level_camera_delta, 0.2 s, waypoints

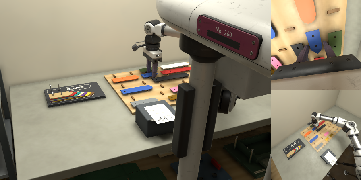R 85 589 1344, 0 100 0, -38 0 92, 50. Base. Camera 620, 0 45 89, 100 -1 0

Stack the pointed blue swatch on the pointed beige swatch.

R500500500500500500479 B500500500
